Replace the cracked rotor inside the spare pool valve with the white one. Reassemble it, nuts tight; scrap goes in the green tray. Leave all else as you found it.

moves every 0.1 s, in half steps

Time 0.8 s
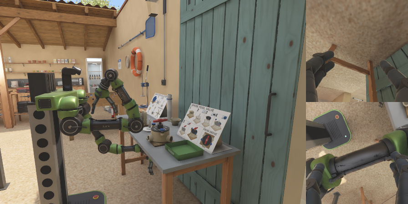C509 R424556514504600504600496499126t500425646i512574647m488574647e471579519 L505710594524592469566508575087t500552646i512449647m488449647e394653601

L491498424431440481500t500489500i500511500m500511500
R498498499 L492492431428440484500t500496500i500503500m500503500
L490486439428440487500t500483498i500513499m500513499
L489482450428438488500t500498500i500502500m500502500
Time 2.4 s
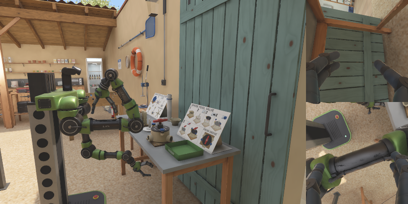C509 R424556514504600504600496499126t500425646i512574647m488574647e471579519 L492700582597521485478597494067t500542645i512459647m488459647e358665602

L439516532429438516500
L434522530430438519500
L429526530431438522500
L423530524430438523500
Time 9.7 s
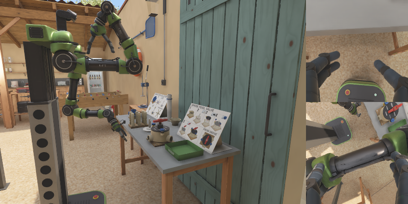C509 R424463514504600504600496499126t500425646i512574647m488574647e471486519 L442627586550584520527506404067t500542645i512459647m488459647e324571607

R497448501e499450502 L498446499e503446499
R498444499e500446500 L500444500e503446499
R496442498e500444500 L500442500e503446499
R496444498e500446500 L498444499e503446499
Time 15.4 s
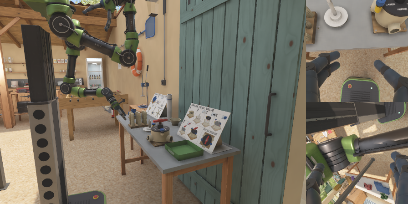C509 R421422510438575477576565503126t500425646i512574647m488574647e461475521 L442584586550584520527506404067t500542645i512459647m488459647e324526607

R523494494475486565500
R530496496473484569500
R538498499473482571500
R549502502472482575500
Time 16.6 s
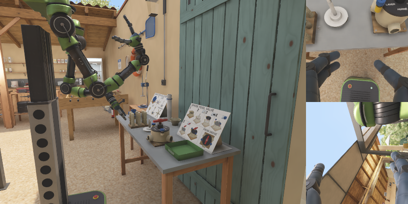C509 R457434515439443445458582461126t500425646i512574647m488574647e416521511 L442584586550584520527506404067t500542645i512459647m488459647e324526607

R596642635428518589500
R601684667410520592500
R614732621431482607500
R619786541482440632500
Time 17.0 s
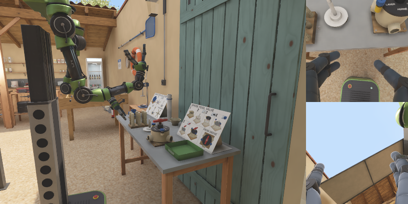C509 R477465538486403479426525437126t500425646i512574647m488574647e396528504 L442584586550584520527506404067t500542645i512459647m488459647e324526607

R605840475530420653500
R564894444562424666500
R509938434573438670500
R470910445565458661500
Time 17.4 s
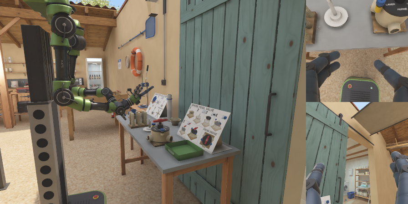C509 R489531530577445467455491411126t500425646i512574647m488574647e372529492 L442584586550584520527506404067t500542645i512459647m488459647e324526607

R472808475538472632500
R493692510514478600500
R511612534501476575500
R513576550496470563500
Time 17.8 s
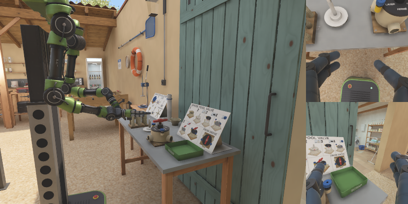C509 R489566531597500476476479405126t500425646i512574647m488574647e363528486 L442584586550584520527506404067t500542645i512459647m488459647e324526607

R504558557496466557500
R491548560497462553500
R478538562499460548500
R467528563500456544500
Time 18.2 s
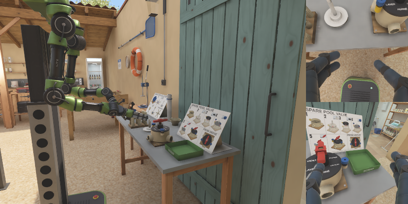C509 R487575542596529496504474403126t500425646i512574647m488574647e363528487 L442584586550584520527506404067t500542645i512459647m488459647e324526607

R460518565503454540500
R452510565504452537500
R446500563504452535500
R441492558506452531500
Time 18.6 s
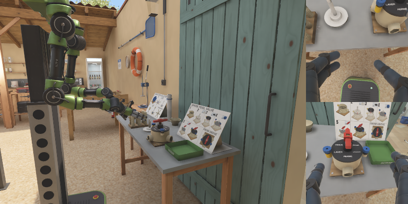C509 R479577553585548521534480408126t500425646i512574647m488574647e362528488 L442584586550584520527506404067t500542645i512459647m488459647e324526607

R445486544507454527500
R460480515507464525500
R486480477506480523500
R508482444503494520500
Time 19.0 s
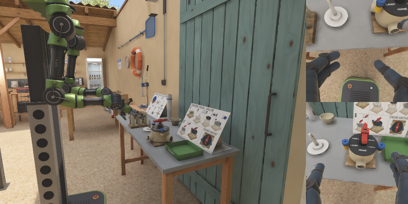C509 R473575555572558538553490416126t500425646i512574647m488574647e362528490 L442584586550584520527506404067t500542645i512459647m488459647e324526607

R517486428501502517500
R518488424500506515500
R513488427500508515500
R510488430500508513500
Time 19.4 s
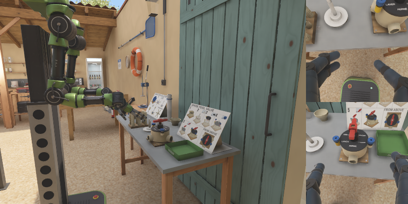C509 R476573543567564537551495414126t500425646i512574647m488574647e363528493 L442584586550584520527506404067t500542645i512459647m488459647e324526607

R507488435499506510500
R503490440499504510500
R501490446499504510500
R500492452500504508500
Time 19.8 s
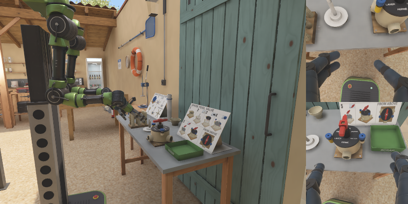C509 R477571533564568535549498413126t500425646i512574647m488574647e363528496 L442584586550584520527506404067t500542645i512459647m488459647e324526607

R498492458500504506500
R498494464500504506500
R498494470
R499494477499502504500
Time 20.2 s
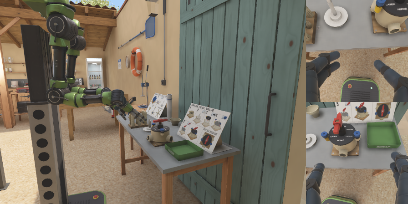C509 R477570527563570534548500412126t500425646i512574647m488574647e364528497 L442584586550584520527506404067t500542645i512459647m488459647e324526607

R496496484
R496498491
hold
hold
R498498499
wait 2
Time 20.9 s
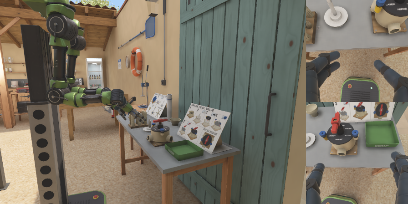C509 R477570525562571534548500412126t500425646i512574647m488574647e364528498 L442584586550584520527506404067t500542645i512459647m488459647e324526607

hold
hold
hold
R496498499
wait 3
Rt500502500i500498500m500498500 L506480500
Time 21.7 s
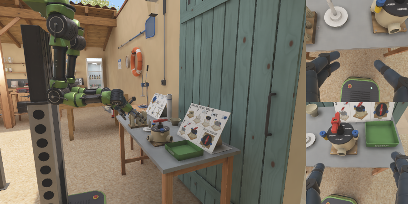C509 R476570525562571534548500412126t500425646i512574647m488574647e364528498 L442584586550584520527506404067t500542645i512459647m488459647e324526607

Rt500511500i500489500m500489500 L518462497
Rt500512500i500488500m500488500 L537444494501500498500
Rt500511499i500489499m500489499 L557438490499500496500
Rt500511499i500490499m500490499 L581444486498500491500
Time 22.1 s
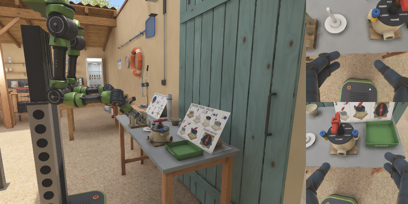C509 R476570525562571534548500412104t500438645i512560647m488560647e364528498 L449575585551583520527506404067t500542645i512459647m488459647e329528606

Rt500511500i500489500m500489500 L599456483498500487500
Rt500512500i500488500m500488500 L609470482496500484500
Rt500513500i500487500m500487500 L608478482497500482500
Rt500512500i500488500m500488500 L591484483498500485500
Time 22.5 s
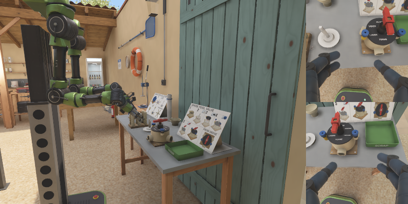C509 R476570525562571533548500412075t500453645i512545646m488545646e364528498 L467570582558579518528502404067t500542645i512459647m488459647e343530603

Rt500501500i500499500m500499500 L567488486499500489500
Rt500510499i500492500m500492500 L538492492
Rt500504500i500496500m500496500 L518494497499500496500
R498498501t500505500i500495500m500495500
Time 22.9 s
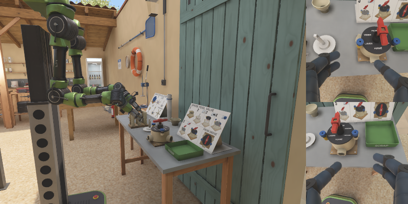C509 R476570525562571534548500412061t500461645i512539647m488539647e364528498 L474569581561577518528501404067t500542645i512459647m488459647e350530602

Rt500510499i500493499m500493499
Rt500521496i500484498m500484498
Rt500499500i500499500m500499500
Ri500504501m500504501
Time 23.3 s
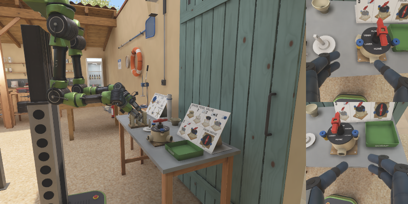C509 R476570525562571534548500412043t500470644i512531646m488531646e364528498 L474569581562577518528500404067t500542645i512459647m488459647e350530602

Rt500488502i500508501m500508501
L494498500
hold
hold
